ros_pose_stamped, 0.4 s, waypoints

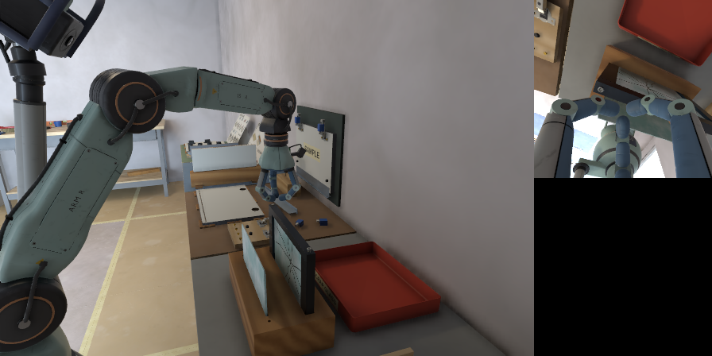R 480 209 1064, -1 0 -100, -13 -99 0, 12, tips 0 -14 132, 12 7 133, -12 7 133. Base. Camera 239 -539 1374, 26 92 -30, 96 -28 -2
pose: {position: {x: 0.4798, y: 0.2088, z: 1.0637}, orientation: {x: 0.998, y: -0.064, z: -0.003, w: 0.000}}
gripper: {position: 0.0118}
thumb: {thumb_x: 0.0000, thumb_y: -0.0137, thumb_z: 0.1322}
index: {index_x: 0.0119, index_y: 0.0067, index_z: 0.1326}
middle: {middle_x: -0.0125, middle_y: 0.0070, middle_z: 0.1325}
base: {forward: 0.0000, left: 0.0000, turn_left: 0.000}

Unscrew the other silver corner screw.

pose: {position: {x: 0.4805, y: 0.2418, z: 1.0647}, orientation: {x: 0.916, y: -0.401, z: -0.003, w: 0.000}}
thumb: {thumb_x: 0.0000, thumb_y: -0.0137, thumb_z: 0.1323}
index: {index_x: 0.0114, index_y: 0.0065, index_z: 0.1326}
middle: {middle_x: -0.0121, middle_y: 0.0070, middle_z: 0.1325}
